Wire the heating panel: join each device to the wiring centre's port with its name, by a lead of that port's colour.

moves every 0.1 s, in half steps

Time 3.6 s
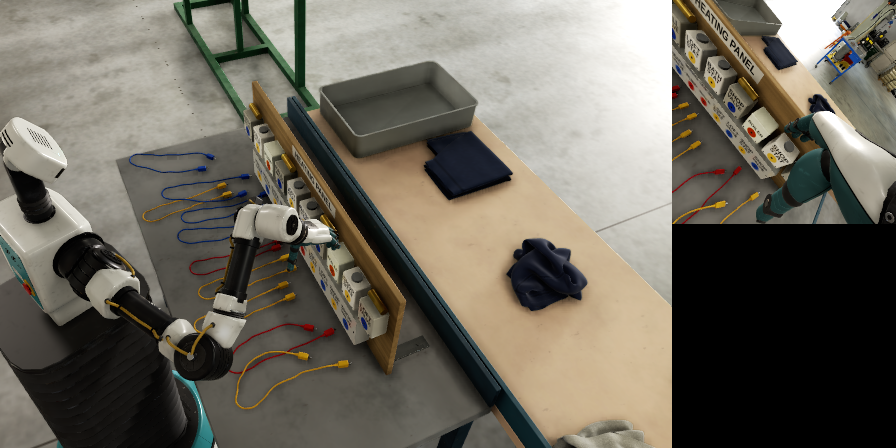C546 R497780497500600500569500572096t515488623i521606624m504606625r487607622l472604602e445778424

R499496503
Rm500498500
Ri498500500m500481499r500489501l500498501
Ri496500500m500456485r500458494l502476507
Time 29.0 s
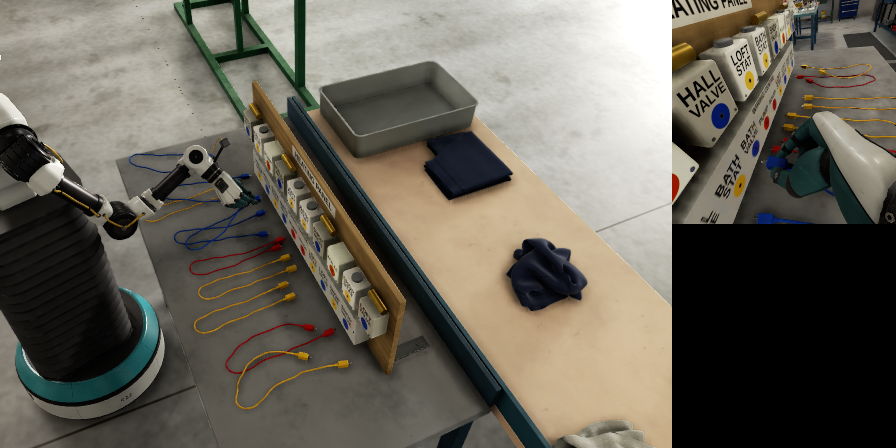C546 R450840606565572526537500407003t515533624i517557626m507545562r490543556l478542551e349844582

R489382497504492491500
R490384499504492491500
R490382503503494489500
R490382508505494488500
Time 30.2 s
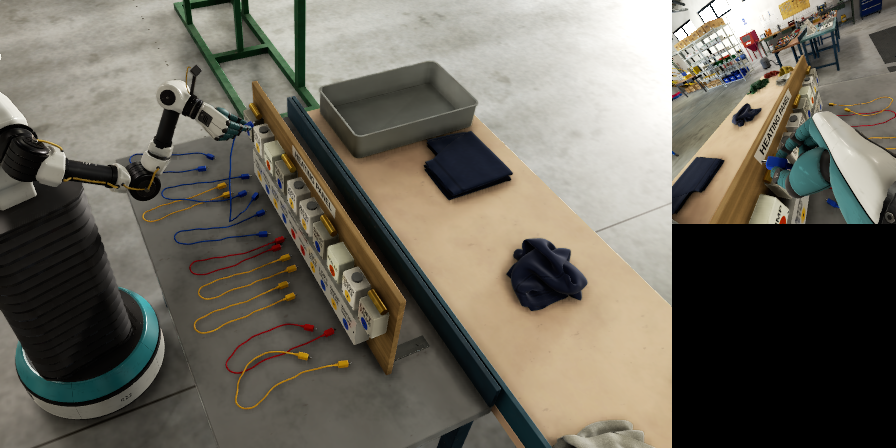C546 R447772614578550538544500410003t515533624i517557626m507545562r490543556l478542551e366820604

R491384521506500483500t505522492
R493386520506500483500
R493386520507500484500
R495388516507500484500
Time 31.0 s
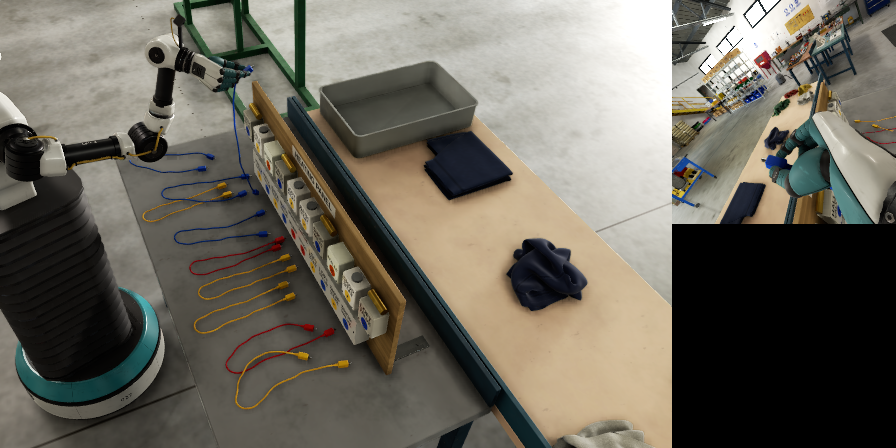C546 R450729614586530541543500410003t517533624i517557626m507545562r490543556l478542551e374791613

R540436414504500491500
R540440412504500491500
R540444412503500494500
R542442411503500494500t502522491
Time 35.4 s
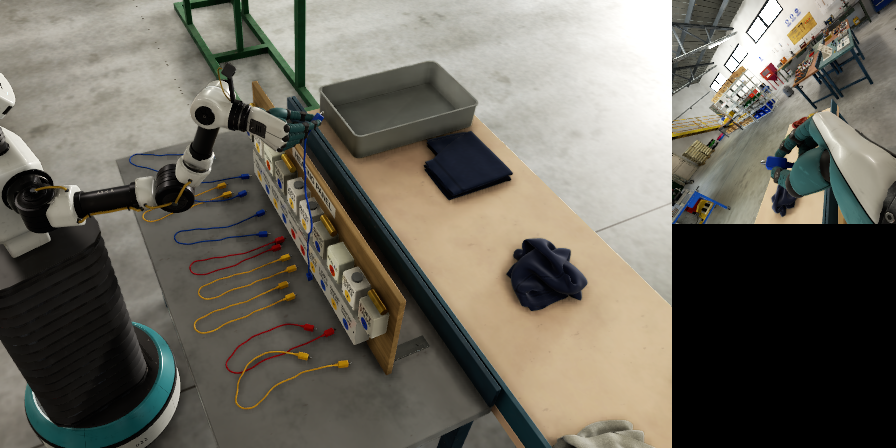C546 R499702522589517543543500410003t515533624i519557626m507545562r490543556l478542551e412766536

B491459500
Rt505522492 B491462499
B492465499
B493470500
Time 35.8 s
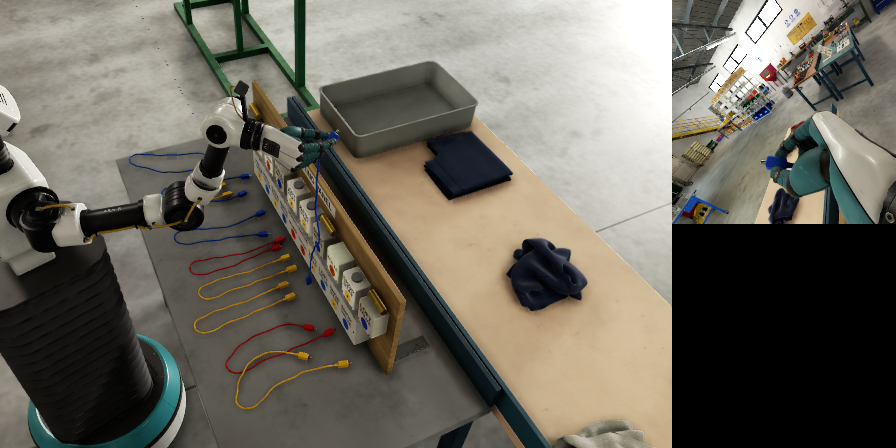C546 R507702507589517542543500410003t516533624i519557626m507545562r490543556l478542551e420766521

B495475500
B496481499
B497486499
B498492500
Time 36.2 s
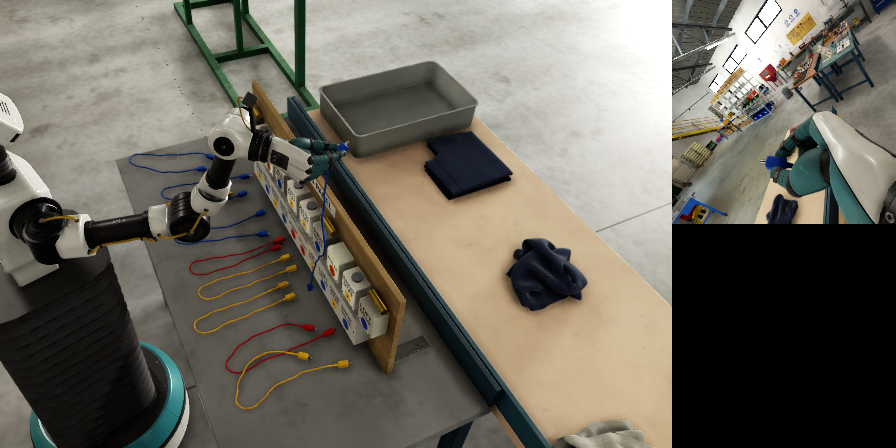C546 R511702499589517542543500410003t516533624i519557626m507545562r490543556l478542551e424766514

Rt505522491
hold
hold
hold
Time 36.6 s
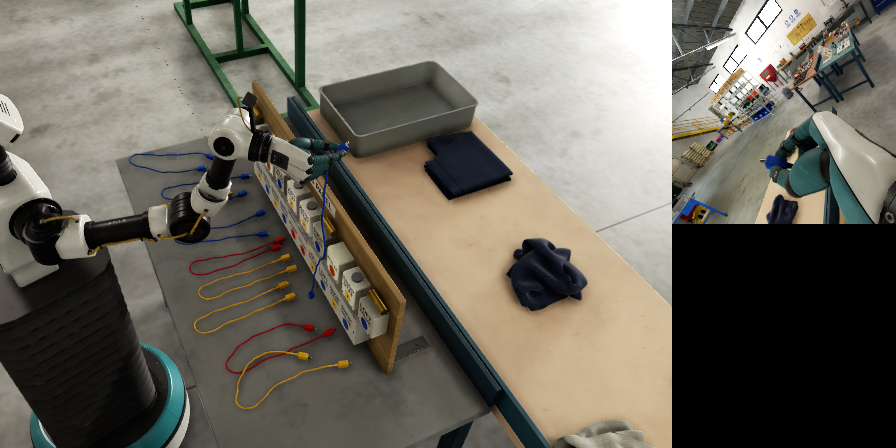C546 R511702499589517542543500410003t517533624i519557626m507545562r490543556l478542551e424766513

hold
hold
R496496500
hold
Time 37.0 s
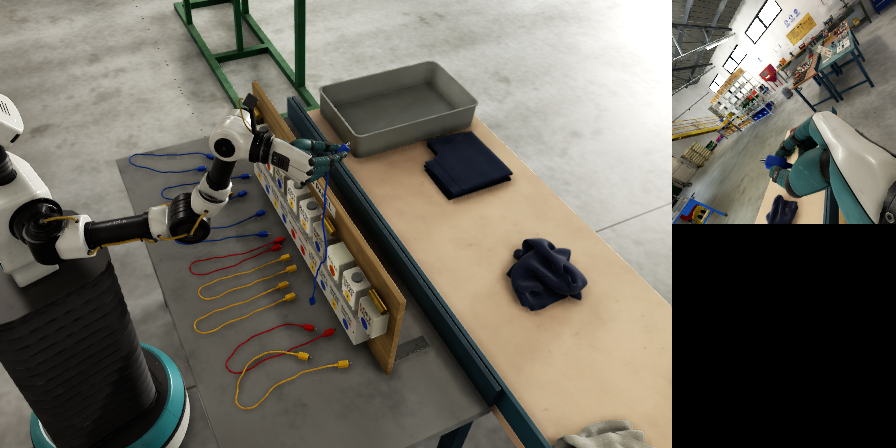C546 R512702498589517542543500410003t517533624i519557626m507545562r490543556l478542551e424766512

hold
R491498509
R489500513
R489502517
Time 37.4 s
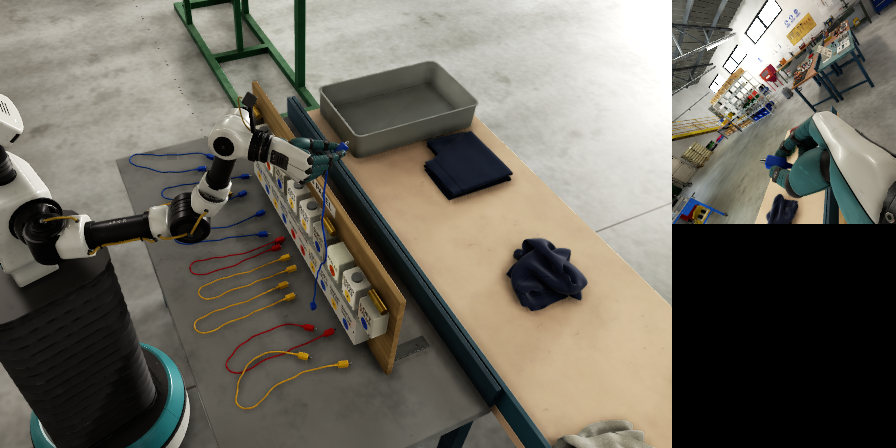C546 R511702500589517542543500410003t517533624i519557626m507545562r490543556l478542551e424767513

R488502516498500501500
R488504516499500503500
R488502516
R489502517
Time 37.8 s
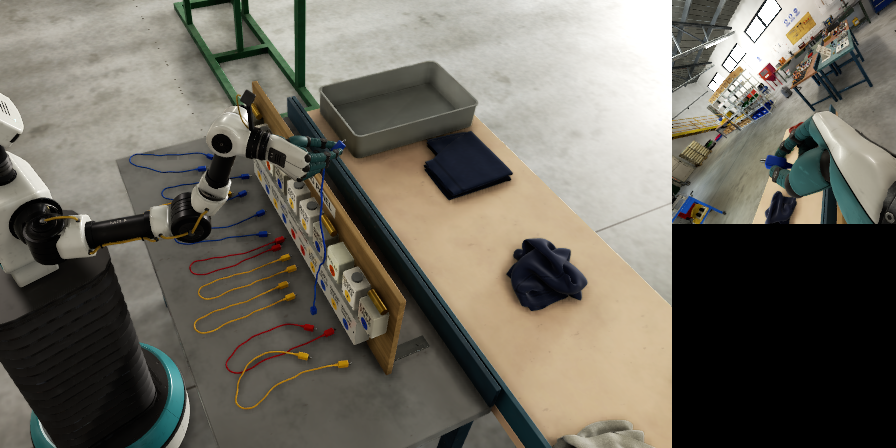C546 R510704503589518542543500410003t517533624i519557626m507545562r490543556l478542551e424769515

R489502517t504522492
R489502517498500501500
R489502517
R488502516
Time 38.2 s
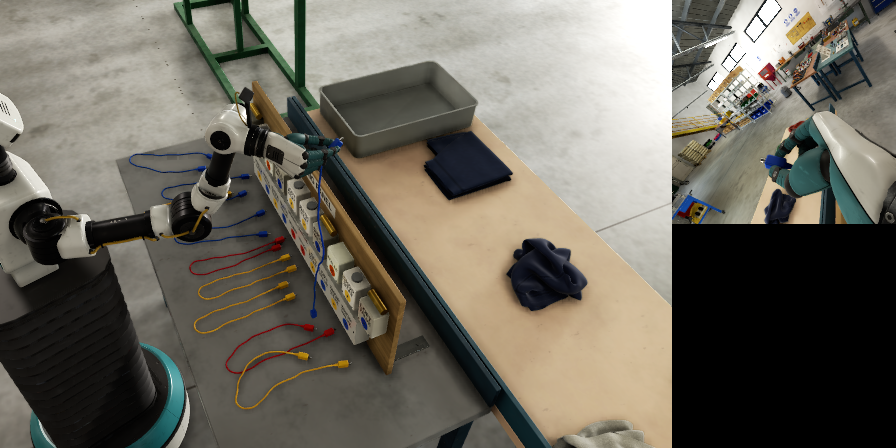C546 R508705507589519542543500410003t518533624i519557626m507545562r490543556l478542551e424770517

R488502516
R488502516499500503500
R487502518
R487502518
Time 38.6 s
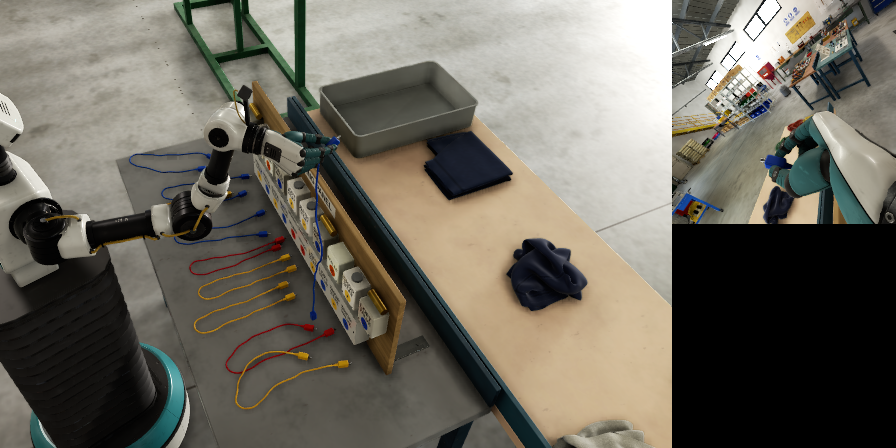C546 R507706510589520542543500410003t518533624i519557626m507545562r490543556l478542551e423771519

R489502517
R490502515
R488502516
R488502516
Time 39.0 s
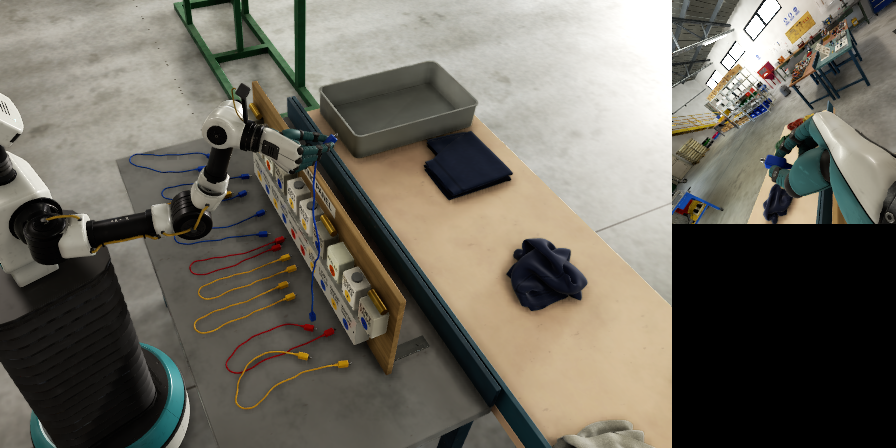C546 R505708513588520542543500410003t518533624i519557626m507545562r490543556l478542551e423773521

R489502517498500501500
R489502517
R489502517
R489504517501500502500
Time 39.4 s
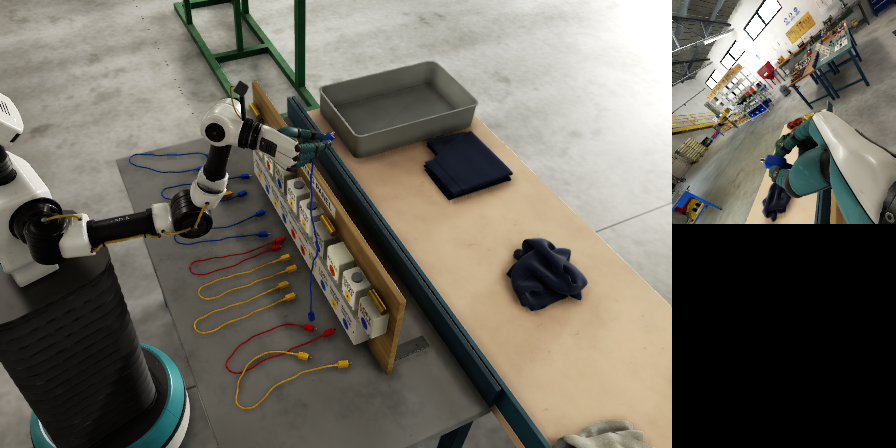C546 R504709516588521542543500410003t518533624i519557626m507545562r490543556l478542551e422774524

R489504517
R488502516
R488502516498500501500
R488502516
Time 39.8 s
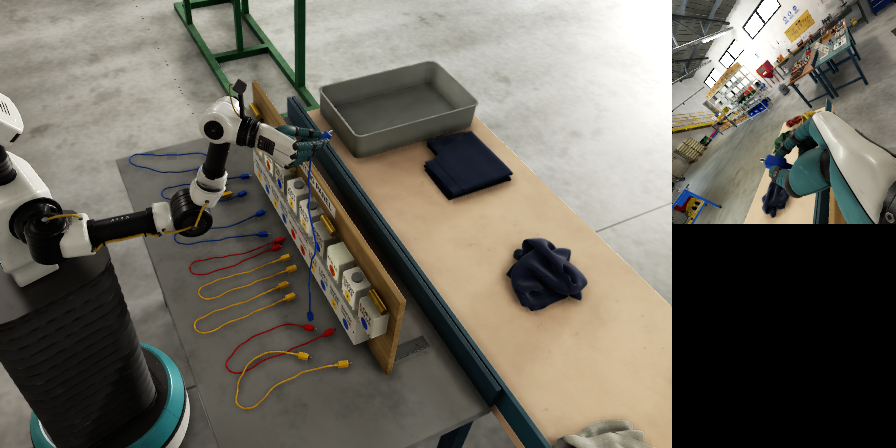C546 R502710519588522542543500410003t518533624i519557626m507545562r490543556l478542551e422775526

R488504516
R490516510499500503500
R490534503498500505500
R490556499497500506500
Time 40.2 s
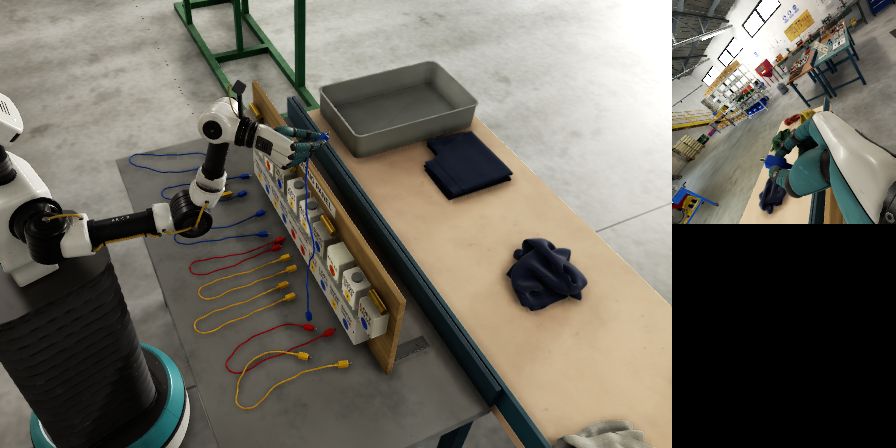C546 R501714521588524542543500410003t518533624i519557626m507545562r490543556l478542551e421779527

R484572493496500509500
R470586487493498513500
R455592481493498516500
R441590476493500516500
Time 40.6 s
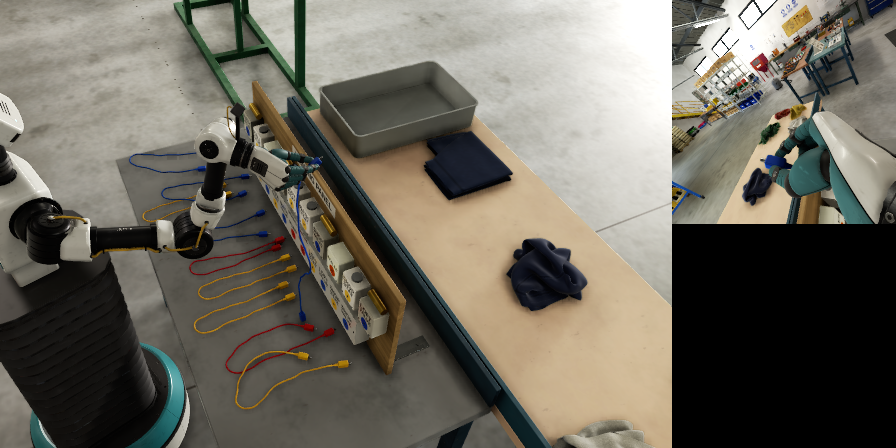C546 R496732519585532541543500410003t518533624i519557626m507545562r490543556l478542551e421793520

R434588472493500516500
R434588472493500516500
R441590476493500516500
R454598482493500516500
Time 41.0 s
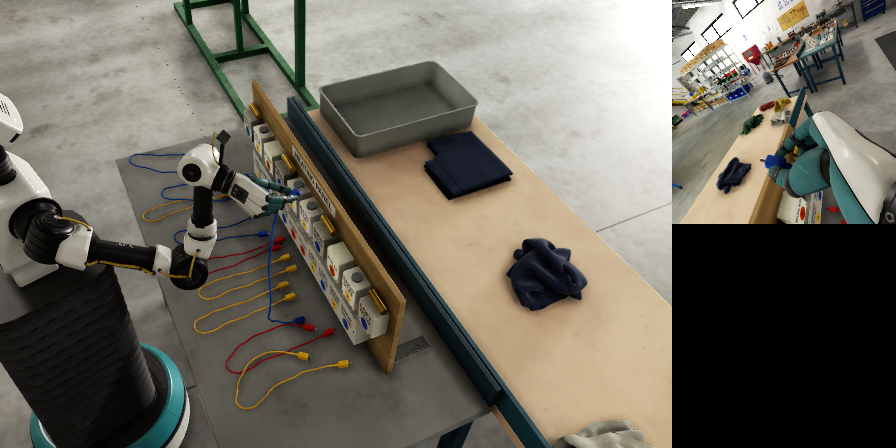C546 R484751513582542539543500410003t518533624i519557626m507545562r490543556l478542551e419808505

R466602492493500516500
R478608498494500517500
R489610504494500517500
R495610507493500516500
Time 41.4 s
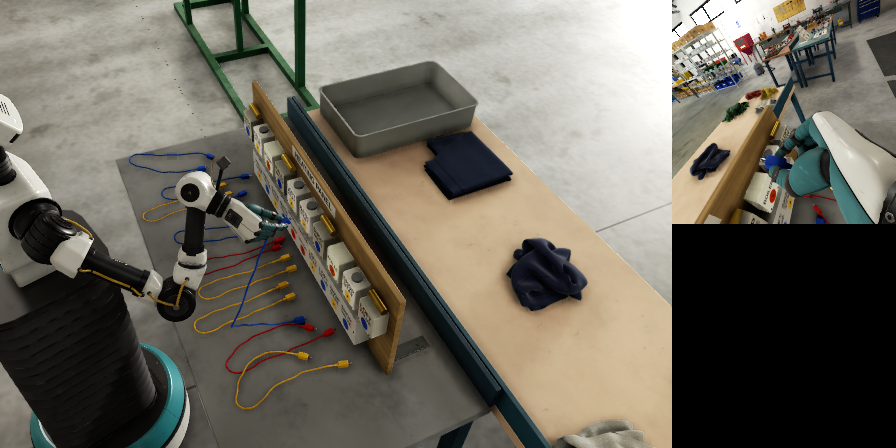C546 R480773512577552537543500410003t518533624i519557626m507545562r490543556l478542551e412820490

R496610509493500516500
R496608509493500516500
R496612509493500516500
R496610509494500515500
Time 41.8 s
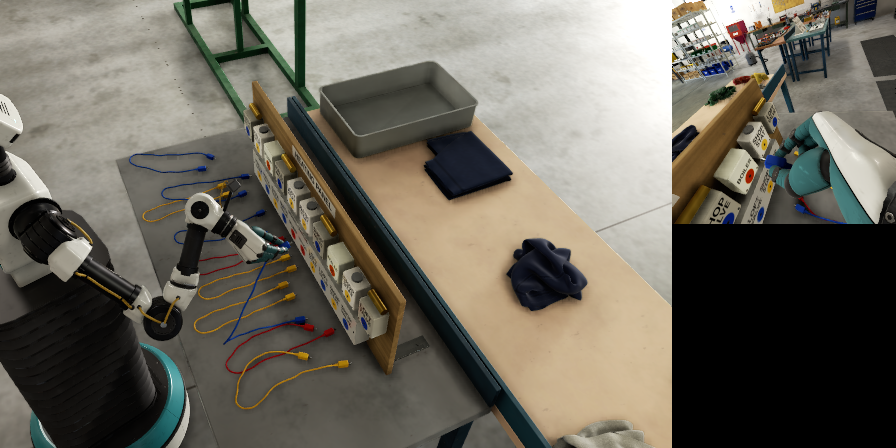C546 R479796513571562534543500410003t518533624i519557626m507545562r490543556l478542551e403829482

R499612510494500515500
R503610514493500513500
R509610520493502513500
R513608527494504510500
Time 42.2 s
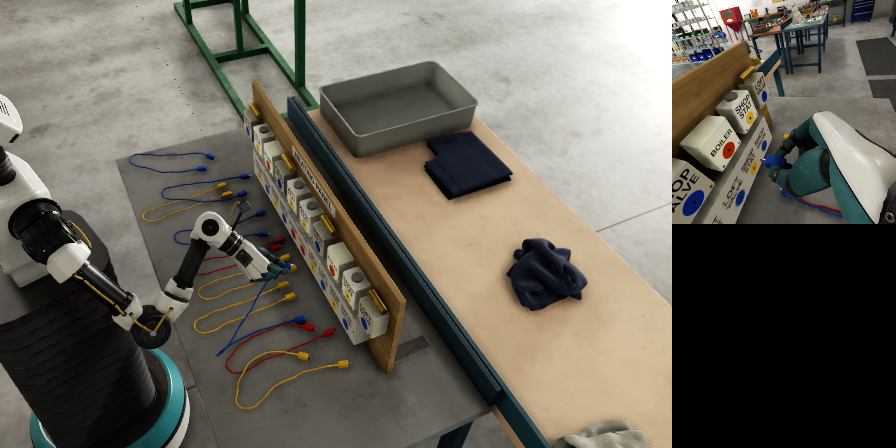C546 R480819515565569530542500409003t518533624i519557626m507545562r490543556l478542551e393839483

R517608532496504509500
R521606534498504508500
R526604534498506508500
R528602535497506506500
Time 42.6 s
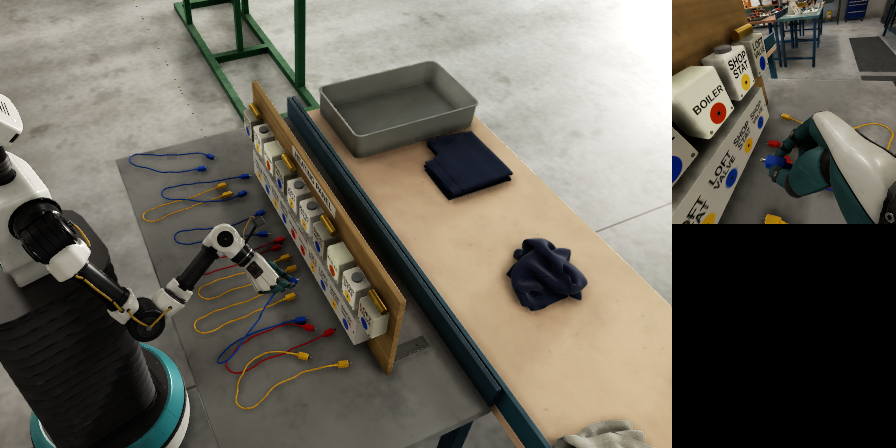C546 R484841521562574527539501408003t518533624i519557626m507545562r490543556l478542551e386846494

R531594535497504506500
R537570534497502504500
R542544531499502503500
R539520524
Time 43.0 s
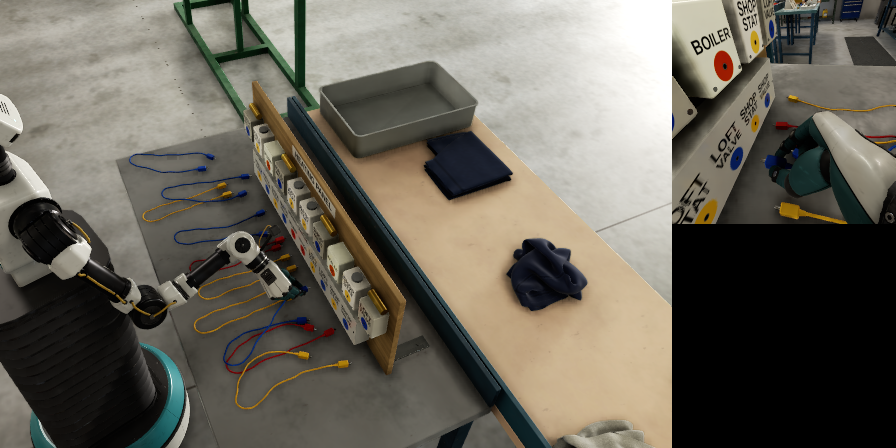C546 R492857528560577524537500407003t518533624i519557626m507545562r490543556l478542551e386846504

R528506517
R513498507
hold
hold
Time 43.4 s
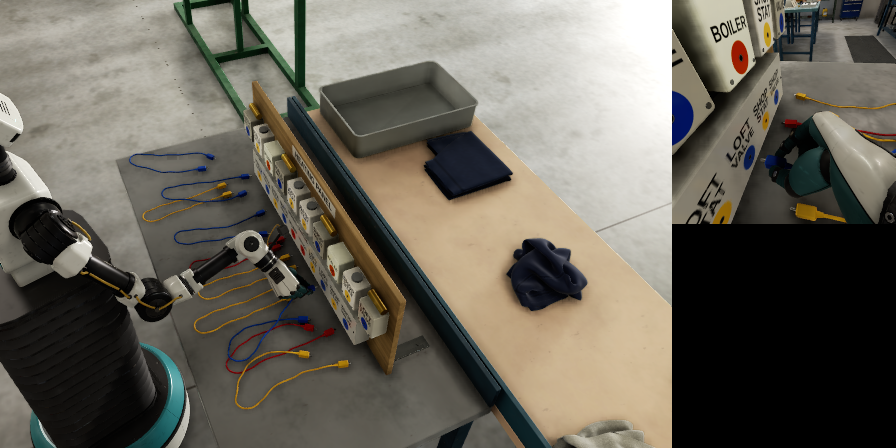C546 R496858530559577524537500407003t518533624i519557626m507545562r490543556l478542551e389844508

hold
R498496501
R500496500
hold
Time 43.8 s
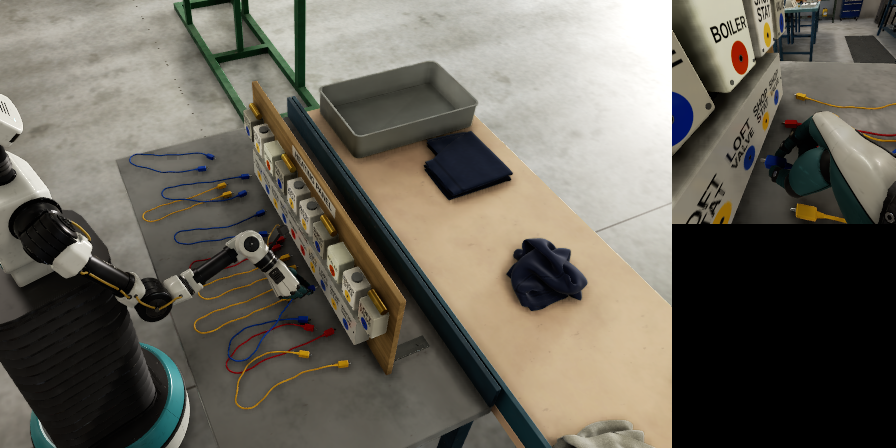C546 R496858530559577524537500407003t518533624i519557626m507545562r490543556l478542551e389844508

hold
hold
R500492504498504501500
R503490505497506504500
R505490509497506506500
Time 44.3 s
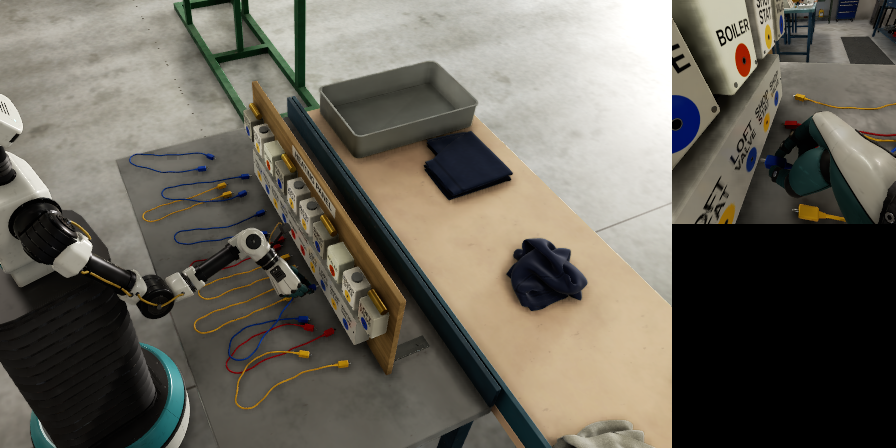C546 R497857531559578521534500406003t518533624i519557626m507545562r490543556l478542551e390843510

R506492506497506506500
R507492508
R507496505
R507496505500502500500
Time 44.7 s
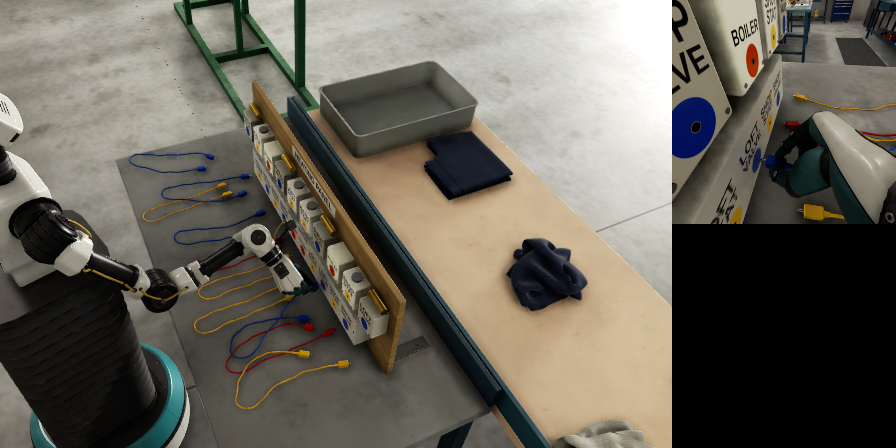C546 R499857532557580519532500405003t518533624i519557626m507545562r490543556l478542551e392841513

R507496505500504500500
R507494508502506499500
R505494509501510497500
hold
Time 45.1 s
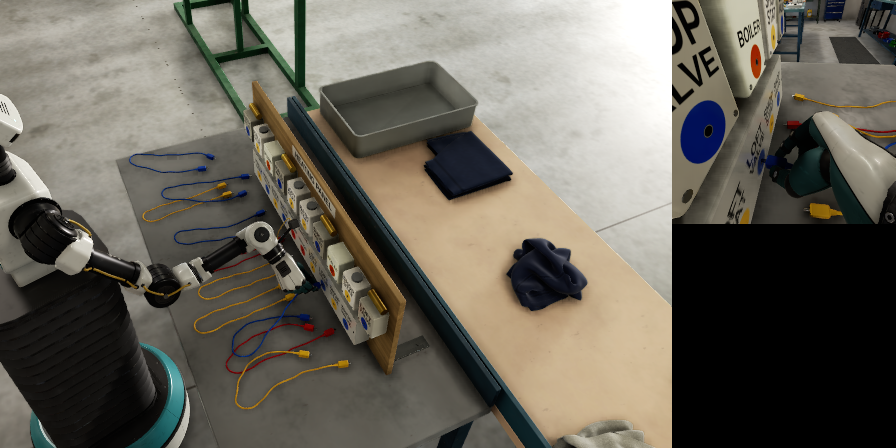C546 R500857533559579516527500404003t517533624i519557626m507545562r490543556l478542551e394839516

Rt505522492
hold
hold
R505496509501508497500t506526489i503474487
